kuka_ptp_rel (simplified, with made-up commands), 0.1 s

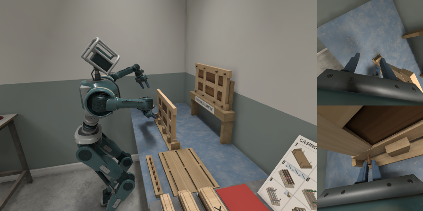R joints 78 -16 -111 79 31 -64 129, 451 221 55, 65 32 -69, -1 -90 -43, 11. L joints 87 86 -64 122 84 -94 79, 407 402 294, 40 10 -91, 66 -72 21, 59. Torso joints 334. Base. Camera 175 -1278 692, 19 92 -33, 98 -22 -3

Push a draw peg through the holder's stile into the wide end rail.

R: PTP_REL {A1 -0.07, A2 0.07, A3 0.20, A4 -0.84, A5 0.18, A6 0.64, A7 -0.72}
R: GRIP(0.0)
L: PTP_REL {A1 0.01, A2 0.05, A3 0.01, A4 0.04, A5 0.03, A6 0.01, A7 0.00}
